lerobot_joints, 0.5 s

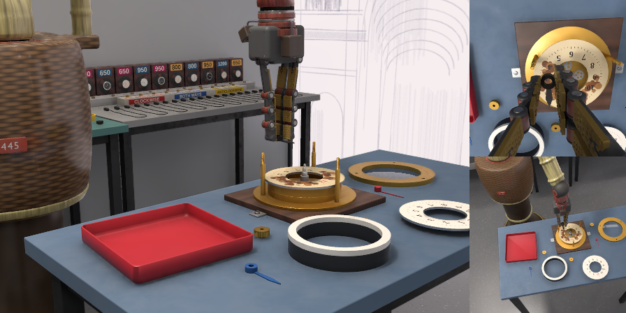R joints -47 29 33 84 0 32 31, 441 437 139, 1 1 -100, -26 97 1, 18. Torso joints 402. Camera 1341 -67 334, -88 41 -23, 43 91 -1
{"j1.pos": -46.6, "j2.pos": 29.5, "j3.pos": 32.9, "j4.pos": 84.3, "j5.pos": 0.2, "j6.pos": 32.2, "j7.pos": 31.3, "grip.pos": 14, "t1.pos": 401.6}

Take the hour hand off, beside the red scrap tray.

{"j1.pos": -41.0, "j2.pos": 22.1, "j3.pos": 39.5, "j4.pos": 95.9, "j5.pos": 0.0, "j6.pos": 22.1, "j7.pos": 25.9, "grip.pos": 0, "t1.pos": 401.5}
